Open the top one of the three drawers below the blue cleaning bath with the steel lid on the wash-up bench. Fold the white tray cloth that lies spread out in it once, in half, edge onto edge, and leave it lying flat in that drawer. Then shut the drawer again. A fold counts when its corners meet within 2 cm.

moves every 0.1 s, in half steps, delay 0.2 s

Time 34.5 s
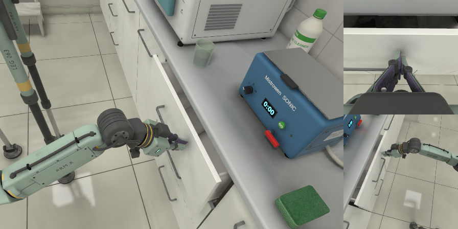C548 R536648352573562528536500407000e412634298

R534498511
R528498509
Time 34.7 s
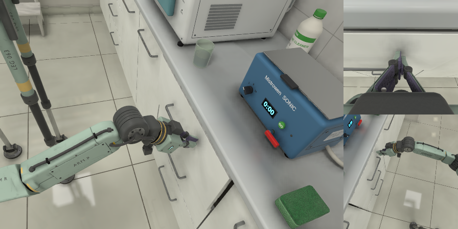C548 R541648354573562528536500407000e417632300

R518500506
hold
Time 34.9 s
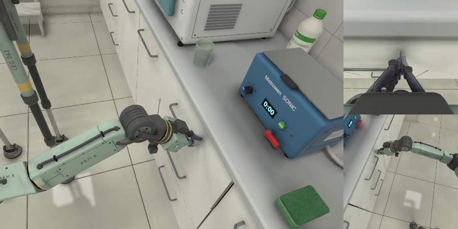C548 R544647355573562528536500407000e419631302

hold
R468488489500502500518
